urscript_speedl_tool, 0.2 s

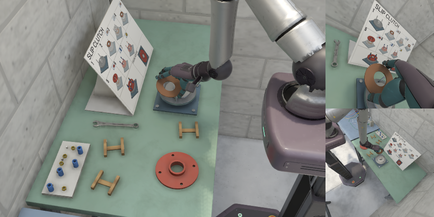R 40 889 934, -18 97 15, -76 -24 61, 90, tips 22 17 126, 23 123 116, 3 122 124, -9 33 67, -20 33 62. Base. Camera 1875, 0 73 69, 100 0 0

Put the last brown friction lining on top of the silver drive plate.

speedl(in_tool([-0.144, 0.043, 0.017, 0.77, 0.01, 0.27]), a=5)
rq_move(56)
set_thumb([0.000, 0.000, 0.000])
set_index([0.000, 0.000, 0.000])
set_middle([0.000, 0.000, 0.000])
set_ring([0.000, 0.000, 0.000])
set_little([0.000, 0.000, 0.000])
set_base([0.000, 0.000, 0.00])
